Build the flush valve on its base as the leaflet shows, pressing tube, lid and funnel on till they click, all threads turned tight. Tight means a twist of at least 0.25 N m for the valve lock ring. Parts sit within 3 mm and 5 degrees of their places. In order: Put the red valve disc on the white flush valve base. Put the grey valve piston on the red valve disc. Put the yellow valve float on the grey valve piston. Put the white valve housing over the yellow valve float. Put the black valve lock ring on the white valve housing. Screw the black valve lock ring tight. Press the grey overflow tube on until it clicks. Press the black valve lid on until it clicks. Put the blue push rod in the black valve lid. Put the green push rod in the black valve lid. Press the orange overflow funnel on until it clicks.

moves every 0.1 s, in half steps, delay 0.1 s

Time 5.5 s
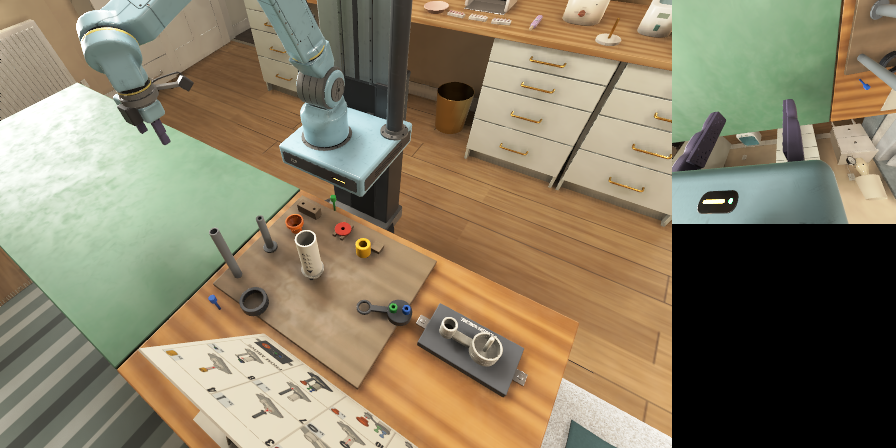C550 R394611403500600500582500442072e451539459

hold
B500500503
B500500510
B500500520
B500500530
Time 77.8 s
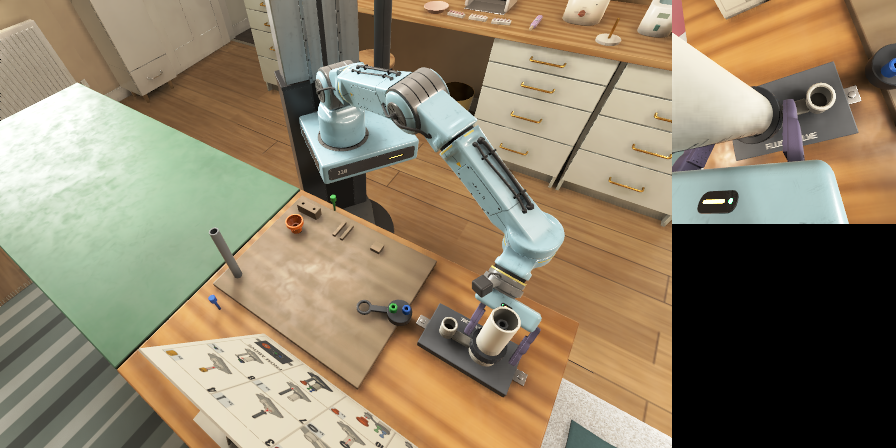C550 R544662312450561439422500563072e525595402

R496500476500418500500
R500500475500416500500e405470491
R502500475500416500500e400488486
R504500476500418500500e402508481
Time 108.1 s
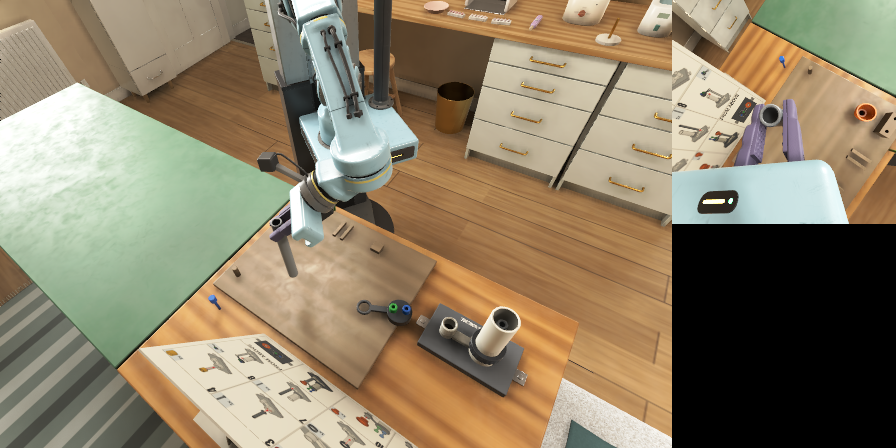C550 R461618345422562489486500599019e481555424

R600500463500480500500e542518479
R600500463500480500500
R599500461500480500500
R602502462500478500500
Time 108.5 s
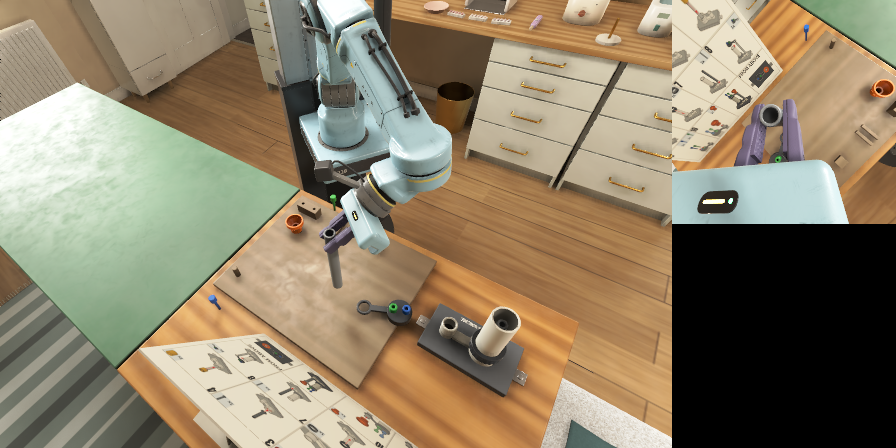C550 R483618336425562477471500596019e491559419

R602504462498478500500
R600504463498480500500
R602506462500480500500e549540475
R602510462500480500500e551544475
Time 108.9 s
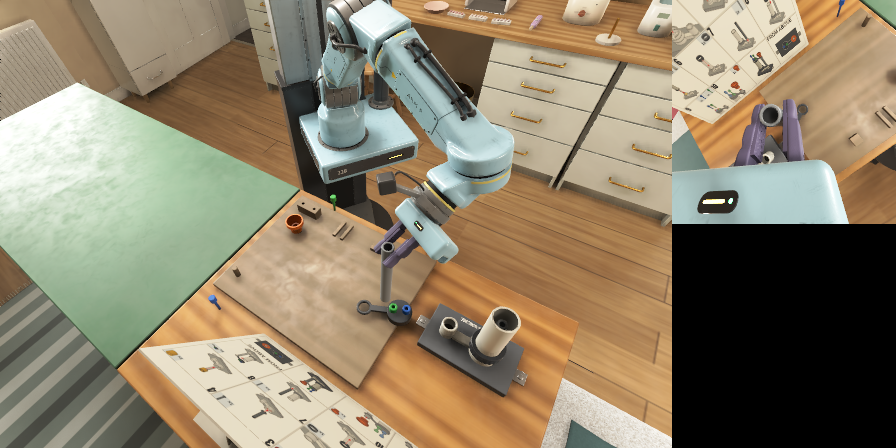C550 R506618328429561465456500590019e503565414

R594512464500482500500e556548476
R589514467500486500500e556552478
R562518476500492500500
R538520486
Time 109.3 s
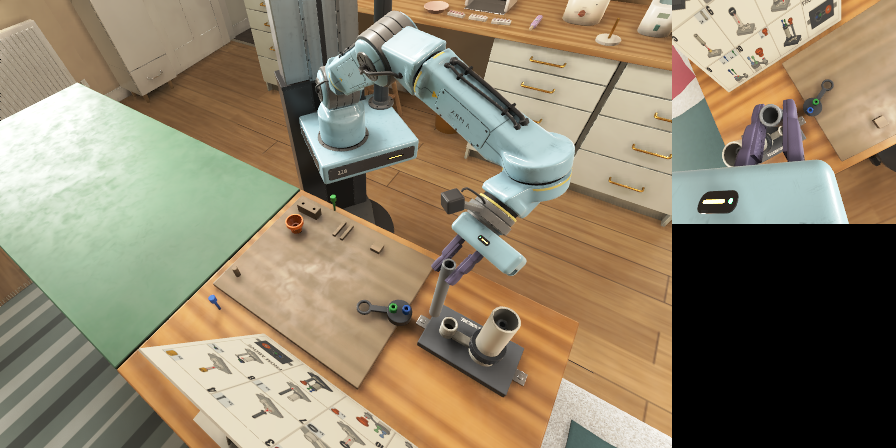C550 R527621320434562457445500583019e515576409

R517518494
R506514499
R498506499
R498502500
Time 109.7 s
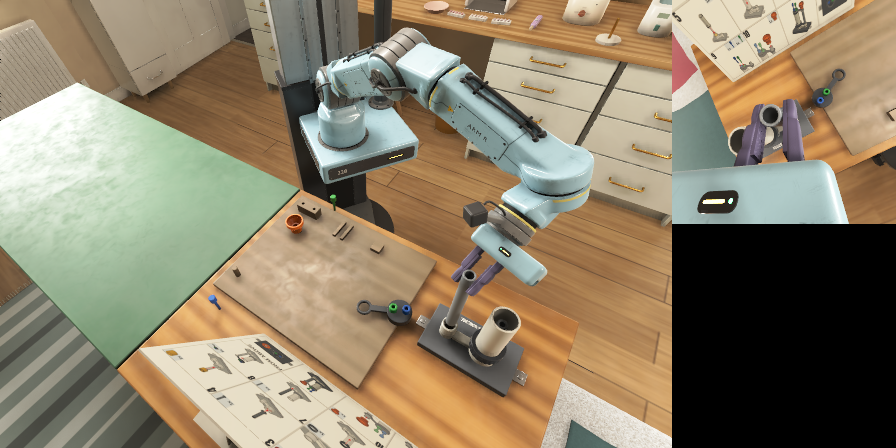C550 R533625318435561456443500583019e519581407

hold
hold
hold
R500508500498500500500
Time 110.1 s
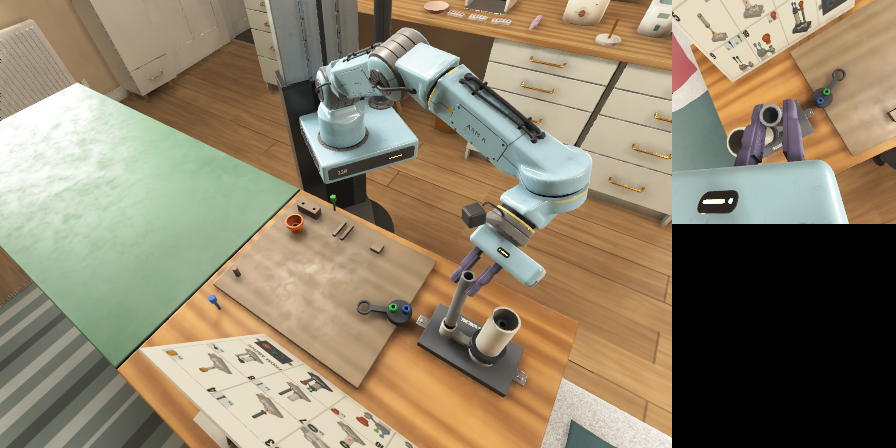C550 R532625318435562456444500583019e519581407

R500516500497500503500
R500520500
R502520500
R502520500
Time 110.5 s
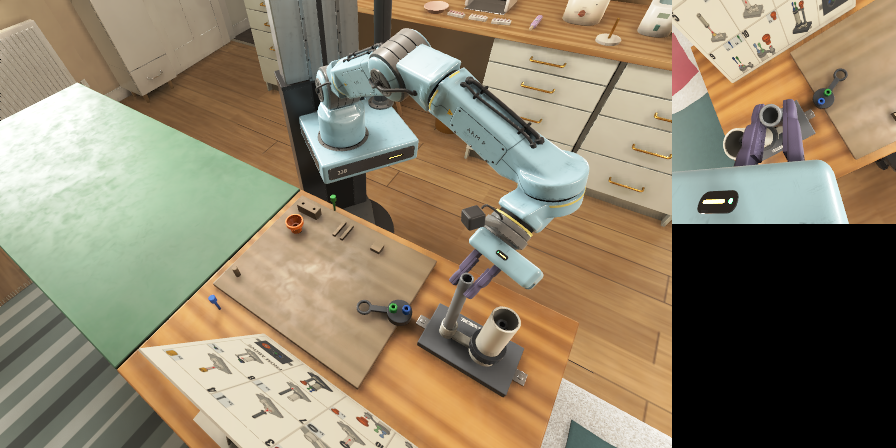C550 R532627319434560455444501583019e519581407

hold
hold
hold
R499512496
R499502496
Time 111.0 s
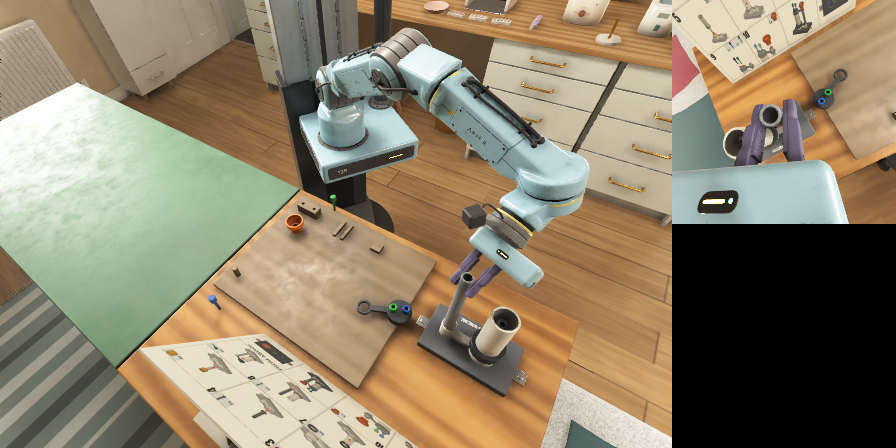C550 R533627319434559454444501583019e519581407

R500492498
R500484500
R500486500
hold
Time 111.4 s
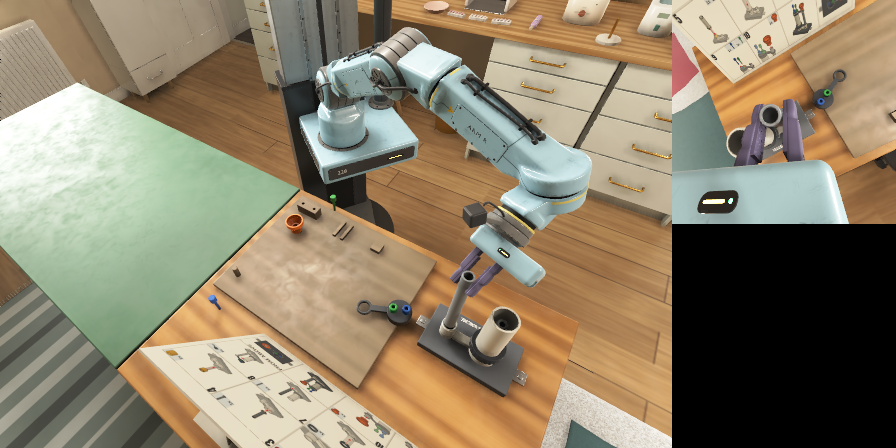C550 R532625318434560455444500583019e519581407

R500500500
hold
hold
R500508500502500500500
R500518498
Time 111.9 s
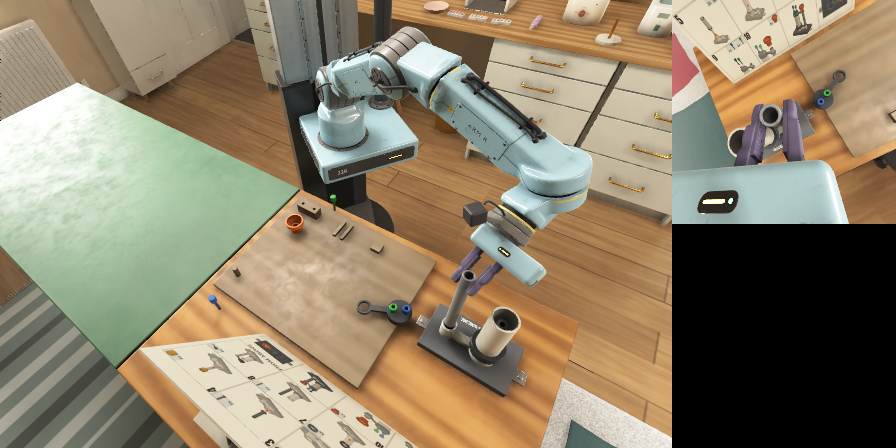C550 R532625318434560455444500583019e519581408

R500522498
R500520500
R500514500
hold
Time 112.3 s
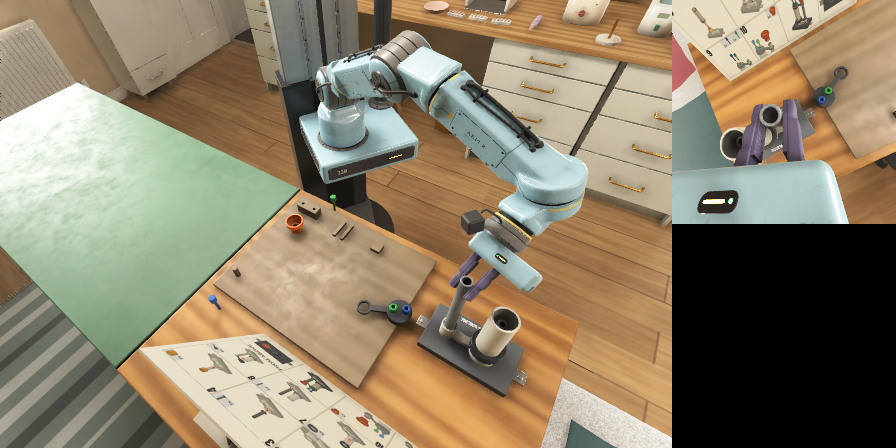C550 R533629318434561455443500582019e519582407

hold
hold
R500508500
R500518500
R500526498
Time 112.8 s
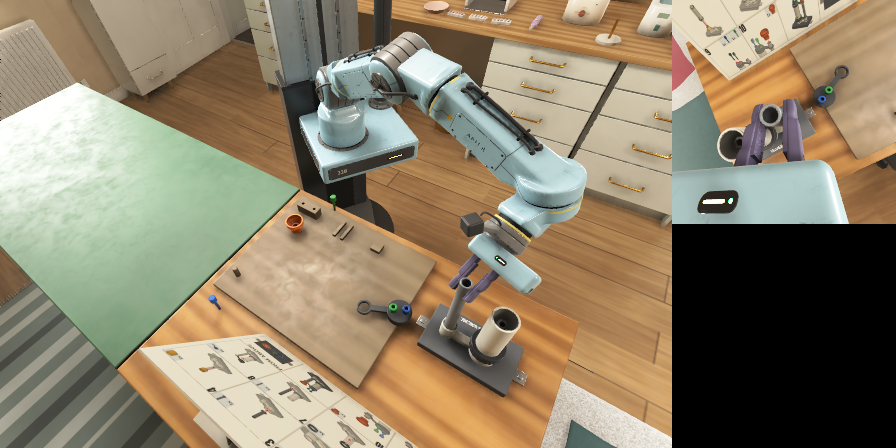C550 R533630318434561455444500583019e519582406

R498526499
R498524499
R498530499502500500500
R497530497
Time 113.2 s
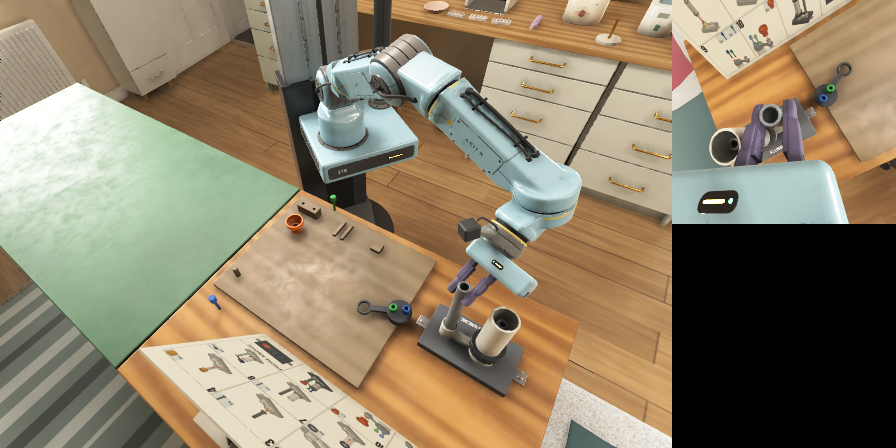C550 R533633318434560454443501582019e519583406

hold
hold
R498520499
R500510498e492506494
R500504500
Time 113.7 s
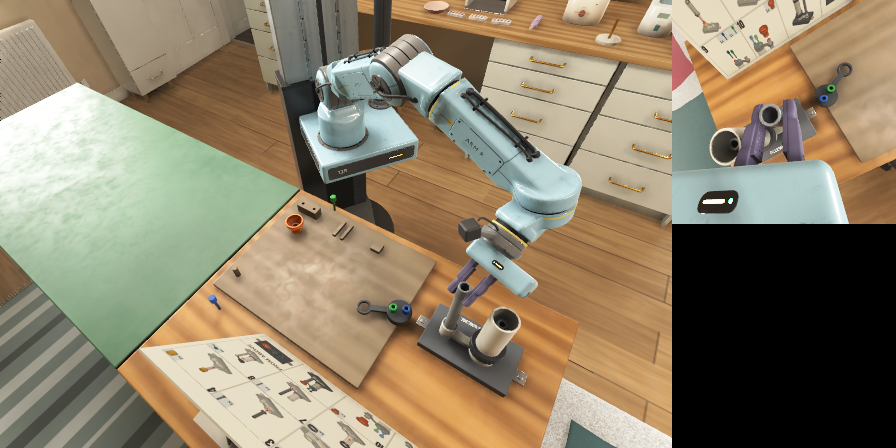C550 R533633318434560454443501582019e520583406

R500498500
hold
hold
R498500500
R498502500501500498510
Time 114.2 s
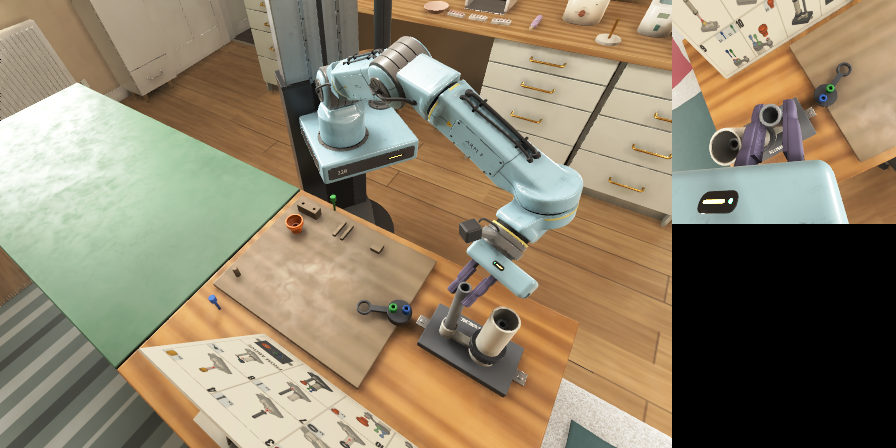C550 R533633318434560455443500582019e519584405

hold
hold
hold
hold
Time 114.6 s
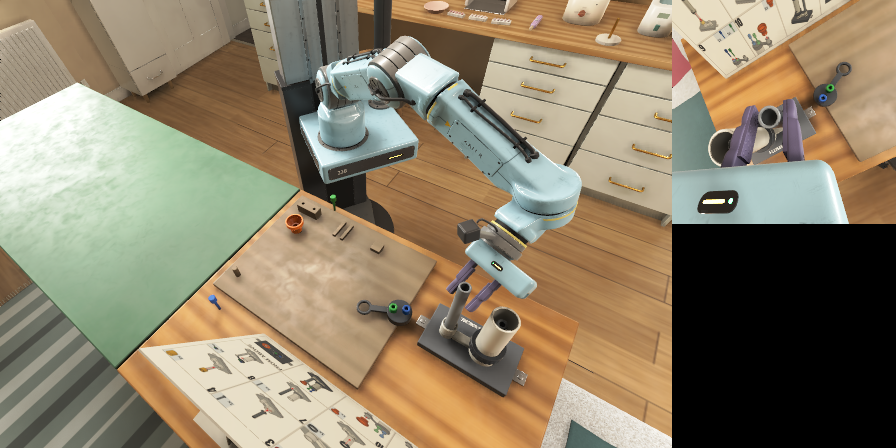C550 R532634318435561455443500582029e518584405

hold
R499500502
R500500506
R509492510
R520482514
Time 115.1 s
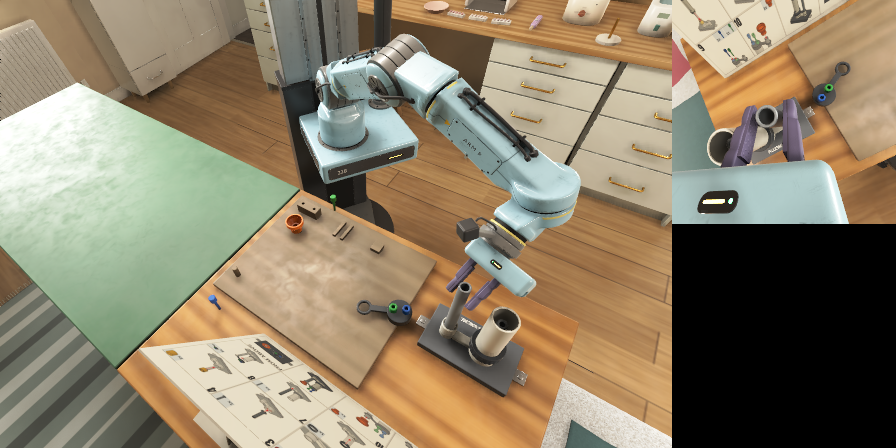C550 R532633319435561456443500582029e518583406

R535470524
R541462531500498500500
R529470532499490502500
R505490530497482505500
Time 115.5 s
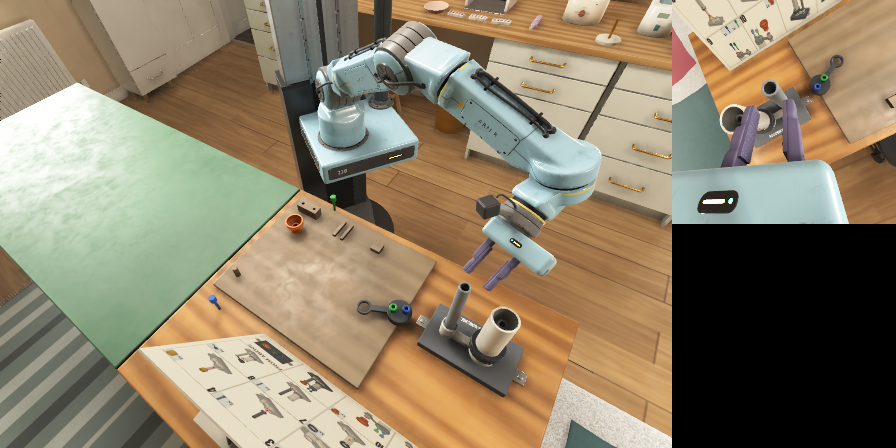C550 R540626325436561454442500581029e522579409

R484510525495472505500
R472524519493464506527
R459536517493456506500e426452519
R451546517495452503500e418458517
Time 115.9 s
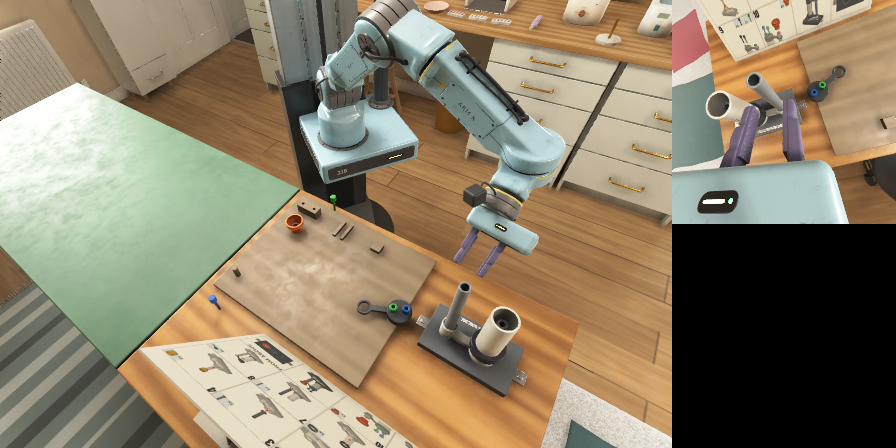C550 R536630330446556437424500565034e514568415

R442554517500452500500e415468513
R434566517507452496500e407478507
R428576516519456493500
R428580516532462490500
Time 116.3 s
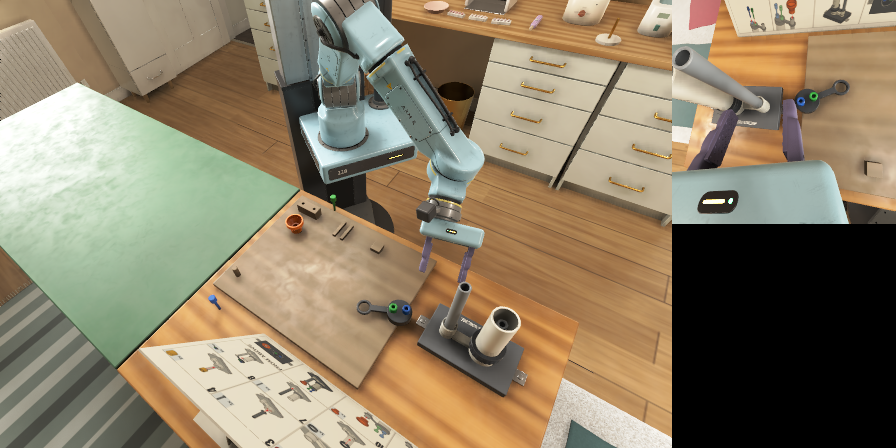C550 R522643334472558424406500534056e495561418

R440570509532472490500
R451556502525482494500
R470538497516490496500
R484522496
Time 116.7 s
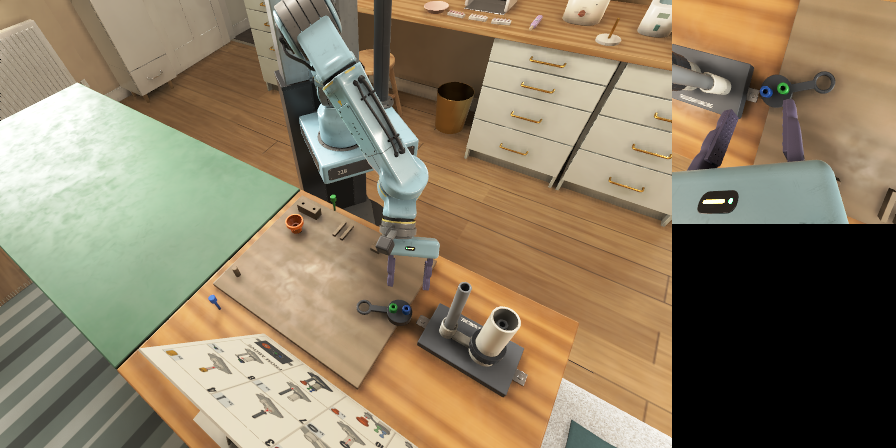C550 R511657336489574434401500516056e478562416

R493512496502500500500
hold
hold
hold
hold
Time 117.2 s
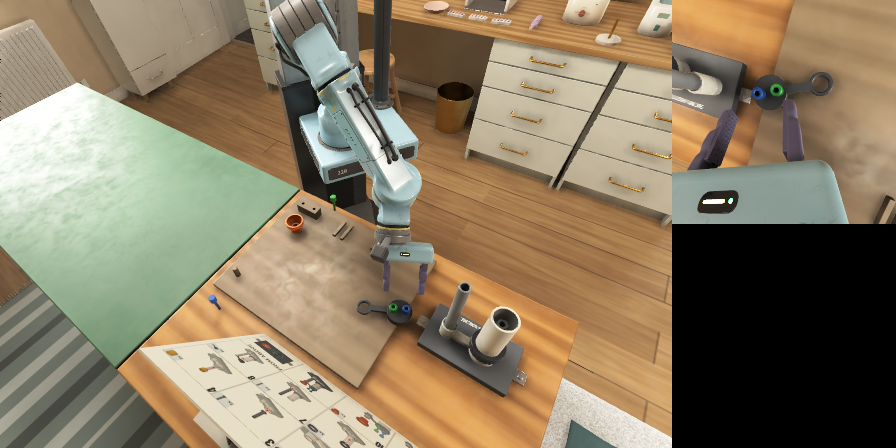C550 R509659335490576435401500515056e476564415

hold
R499508494
R499518486
R496530476e496530474
R497536472500502500500e495536470
R498530476
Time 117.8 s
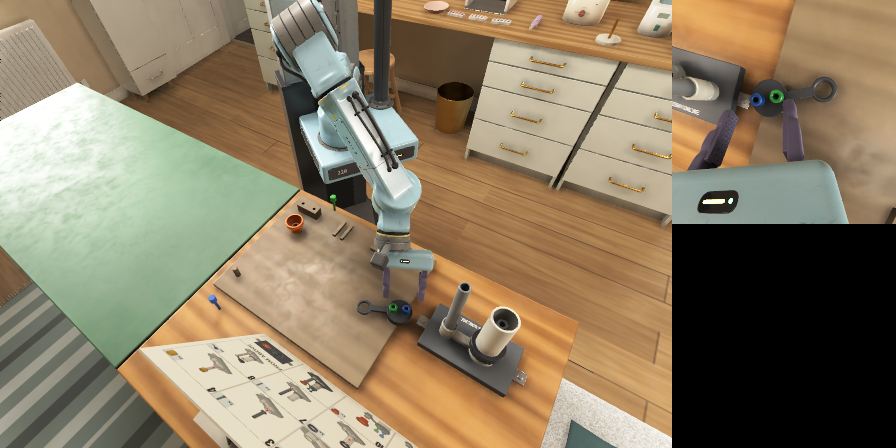C550 R509662332490576435401500515056e476568412

R502518485
R500508494
R500502498
hold
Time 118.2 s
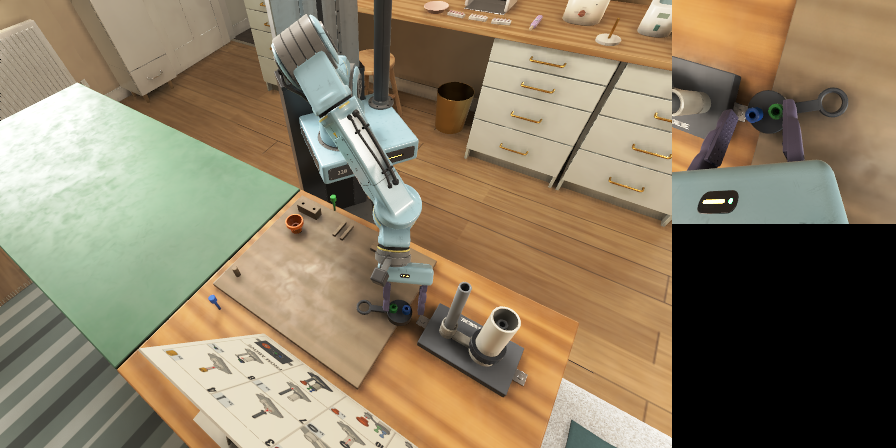C550 R509667328490576435401500516056e476572408

R500500500500500500460
R500500500500500500460
R500500500500500500460
R500500500500500500460
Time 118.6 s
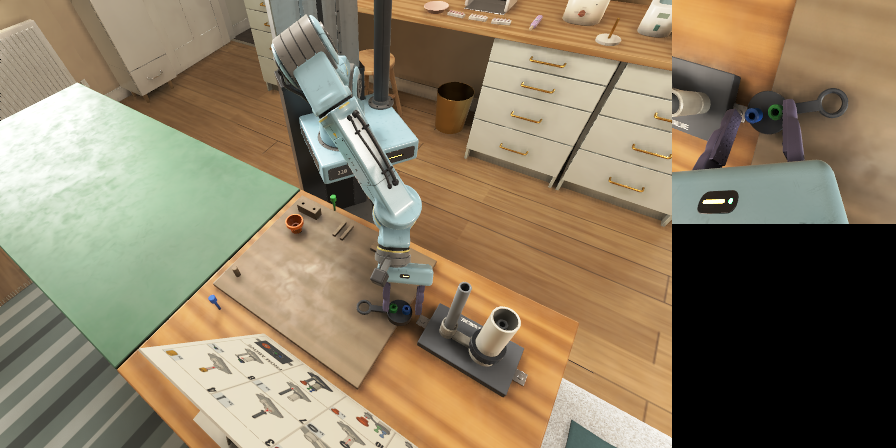C550 R509667328490576435401500516046e476572408

R500500500500500500490
R500500500500500500490
R500500500500500500490
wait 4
R500488500
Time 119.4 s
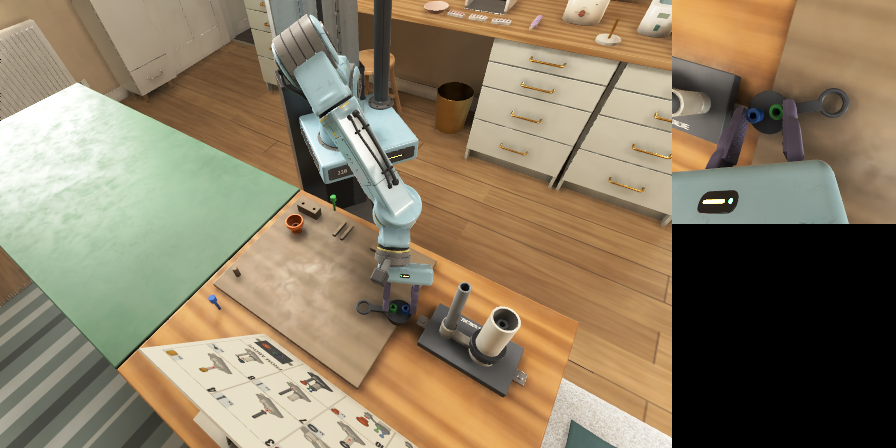C550 R509667328490576435401500516041e476572408

R502472501
R510450508500506500500
R522434515500512500500
R536422522500520500500e533458533
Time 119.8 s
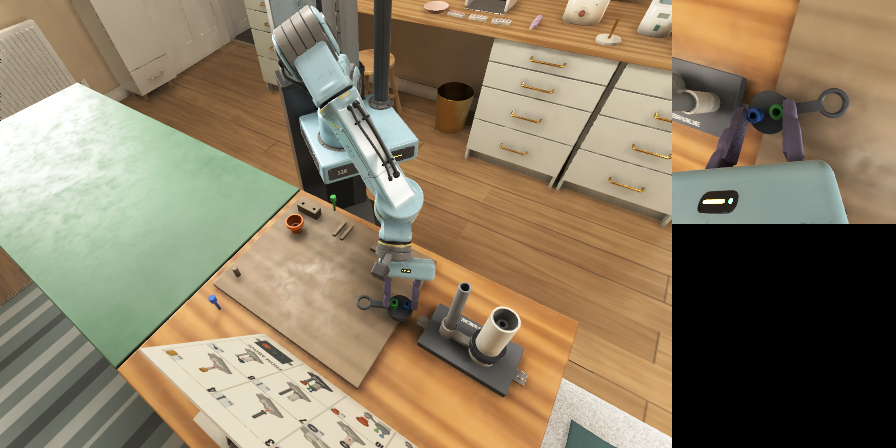C550 R509661329489576436402500518041e478568411

R546418526500526500500e541462531
R551418522500526500500e547468530
R556420519500524500500e548476525
R558424510500522502500e548486517
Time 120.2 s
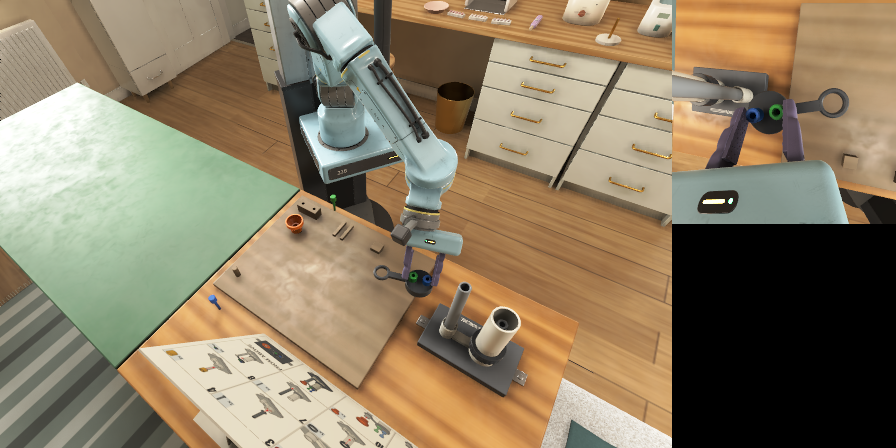C550 R519643334478575438406501534041e486560418

R562424501500518502500
R565424488500516500500
R564430476500516500500
R560444460500512500500
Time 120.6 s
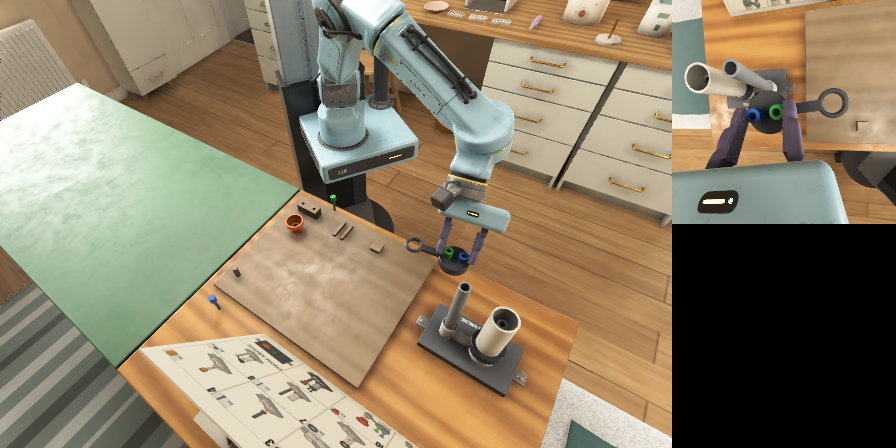C550 R533626334469576442412500548041e497558420

R557456447500510500500
R545474441500510500500
R536492437500508500500
R525506444498504500500
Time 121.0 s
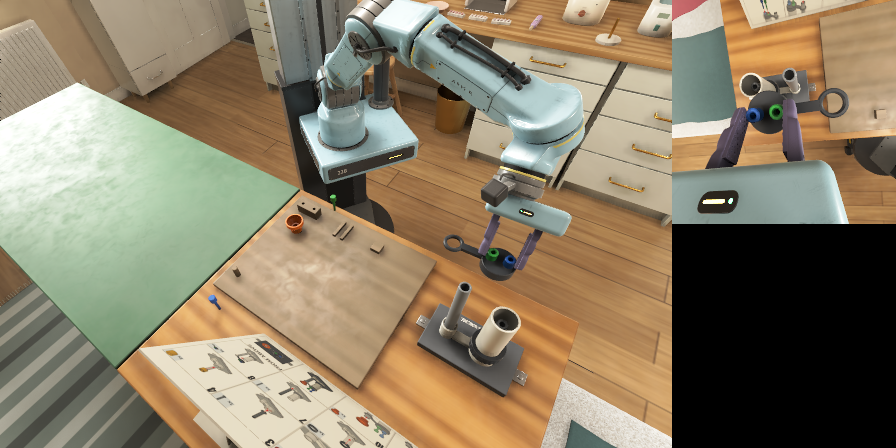C550 R545616324464576446417500556041e511568414

R515522459498502500500
R507526478
R501520489
R500512498
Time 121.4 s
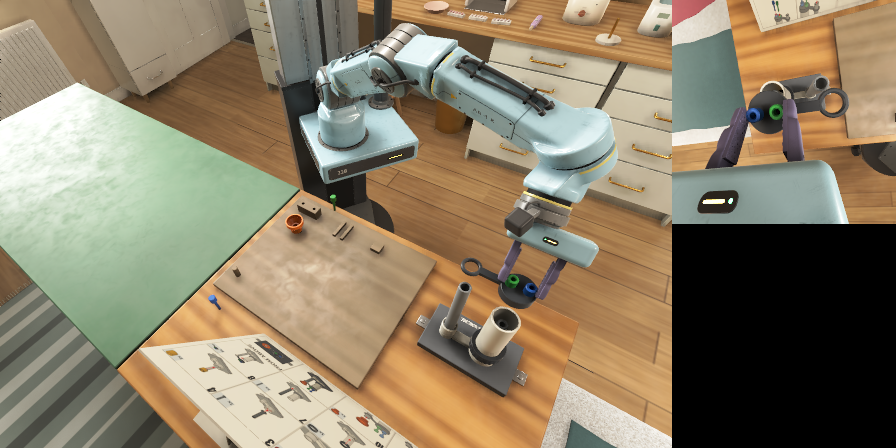C550 R549620315462576447418500557041e519580408

hold
R500500500
hold
hold
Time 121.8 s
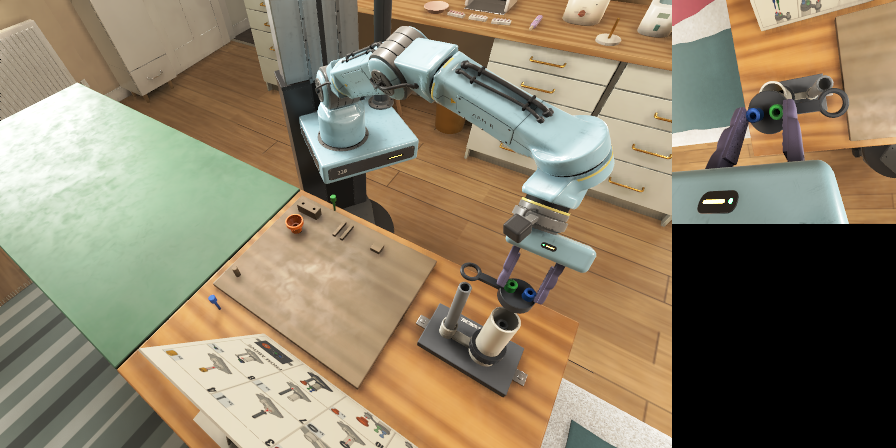C550 R549622314462576446418500557041e519580408

hold
R495500489
R489502480
R486504477499502502500
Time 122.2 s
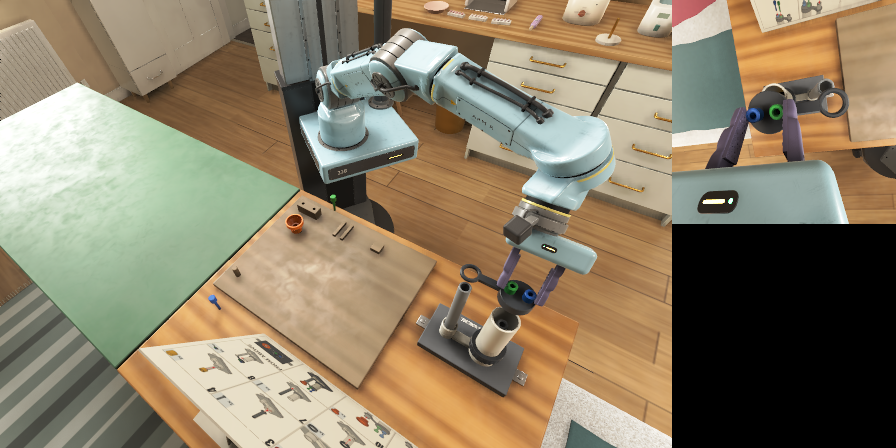C550 R548622313462576446418500557041e519581407

R488504478
R495510487
R497516495
R500518500
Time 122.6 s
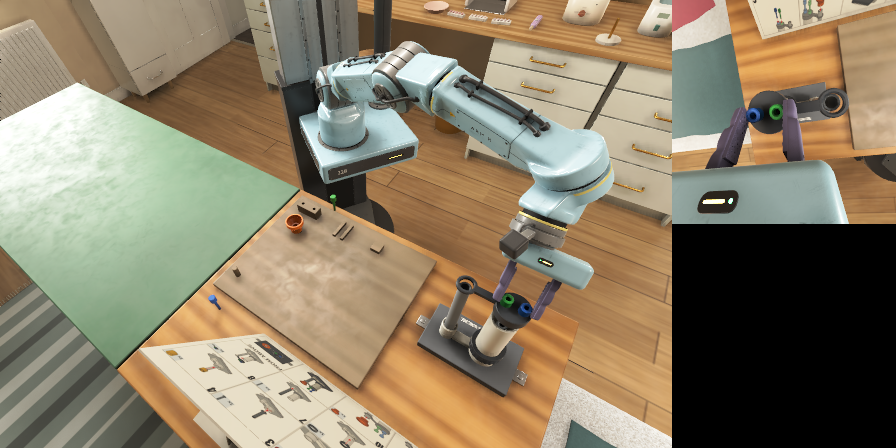C550 R546624309461575446419499558041e520586405

R500518500
R500510500
hold
R500500500
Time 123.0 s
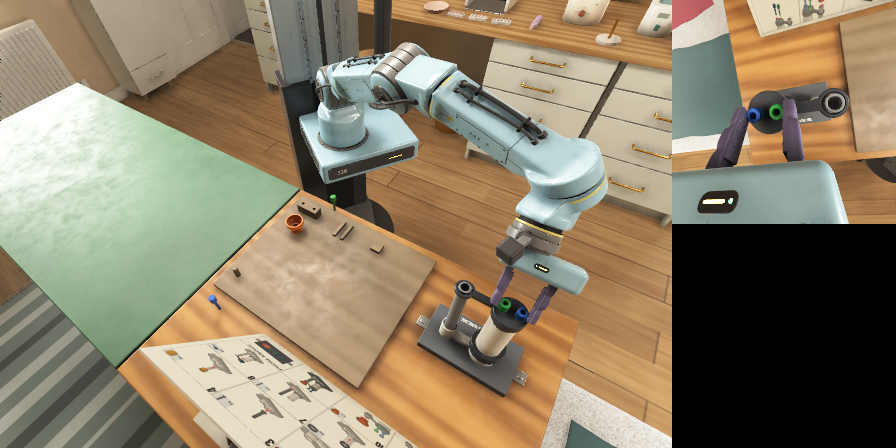C550 R546626309461575446419499558041e520586404

hold
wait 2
R500506500e493504496
R500514500
R500522500
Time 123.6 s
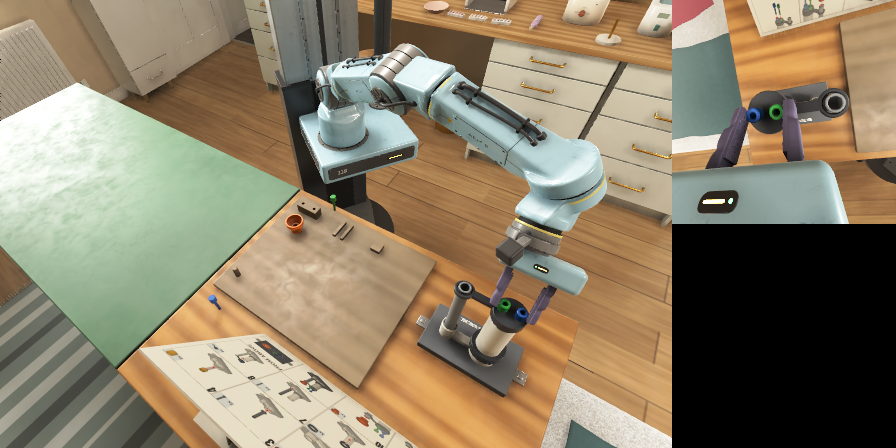C550 R546627309461575446419499558041e519586404

R502524500
R500526498
R498526499
R499528496
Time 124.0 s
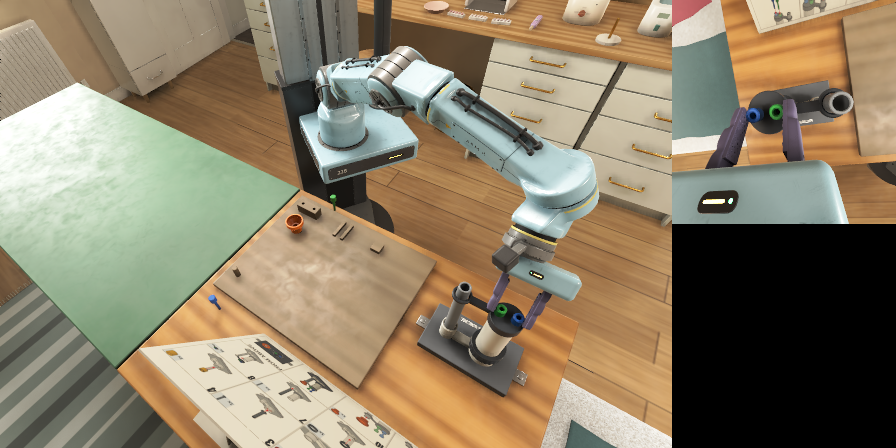C550 R546631309461575446419500558041e519587403

R499534496
R499534494
hold
hold
R499526496
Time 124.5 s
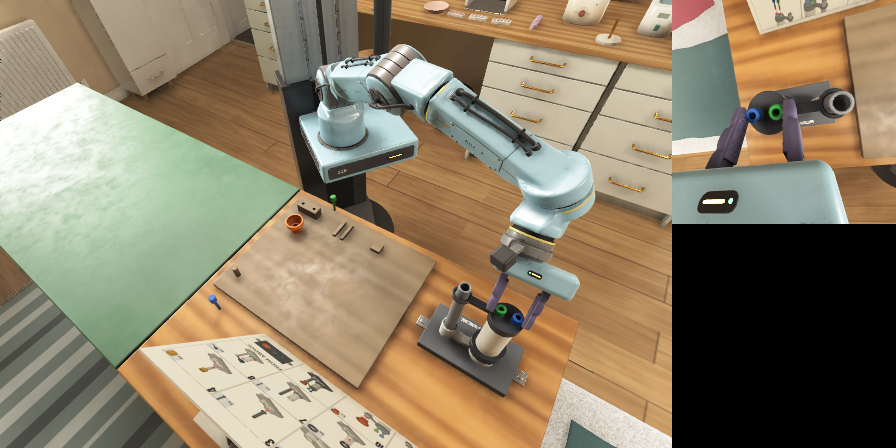C550 R546632309462574444418501558041e518587403

R499518496
R500510498
R500502498
R500498500
